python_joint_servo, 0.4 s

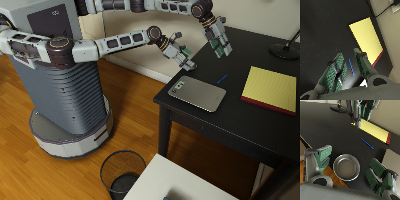R joints 85 -12 -87 51 -136 45 -131, 759 289 801, 72 42 -55, 50 -87 -1, 101. L joints 95 31 -86 45 74 -62 99, 896 371 859, 62 8 -78, 78 -16 60, 32. Torso joints 84. Camera 1074 -563 1335, -40 62 -67, 84 55 1
right.servo_j([1.491, -0.211, -1.511, 0.888, -2.365, 0.794, -2.281])
right.gripper.move(0.101)
left.servo_j([1.665, 0.548, -1.498, 0.784, 1.286, -1.085, 1.719])
left.gripper.move(0.032)
torso.move(0.084)

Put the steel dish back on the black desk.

right.servo_j([1.498, -0.028, -1.491, 1.257, -2.443, 0.951, -2.145])
left.servo_j([1.666, 0.639, -1.511, 0.963, 1.287, -1.105, 1.584])
left.gripper.move(0.040)
